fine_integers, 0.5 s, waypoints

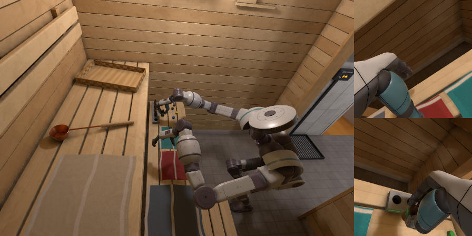R 830 -509 114, 0 -1 -100, 96 -29 0, 22, tips 22 34 153, 30 77 155, 5 76 155. L 814 -105 167, 0 0 -100, -100 0 0, 119, tips 22 14 152, 30 -130 154, 6 -130 154. Base. Camera 867 707 1230, -10 -71 -69, -99 4 11
83005,-50942,11403,25197,18655,-27,2241,2192,3384,15309,2989,7704,15481,550,7626,15456,81372,-10516,16716,-22216,22203,8,11900,2156,1360,15192,2991,-12968,15357,582,-13018,15447,0,0,0

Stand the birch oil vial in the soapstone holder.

88895,-48362,9896,25186,18651,14,747,2386,5153,14823,2927,6497,15086,551,7042,15276,81380,-10515,16693,-22219,22211,-2,11900,2156,1360,15192,2991,-12968,15357,582,-13018,15447,-2,6,1
